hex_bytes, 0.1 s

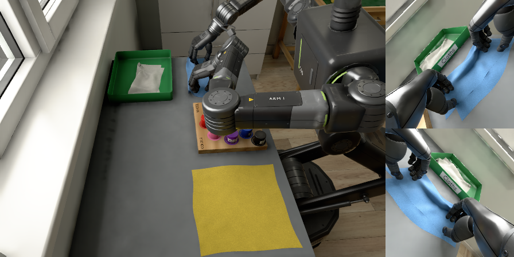R 39 671 1007, -2 100 0, -96 -2 -29, 19, tips 15 30 125, 21 65 125, 4 64 125, -12 65 122, -28 67 109. L 41 671 833, -2 100 1, 97 2 -26, 19, tips 14 -30 124, 21 -65 125, 4 -64 125, -12 -64 122, -28 -67 109. Base. Camera 687, 0 74 67, 100 0 0

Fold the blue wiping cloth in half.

7EE7CF7FE800800800C908008008008008008008008008008008008008008008008258187FB800800800C85800800800800800800800800800800800800800800800800800800
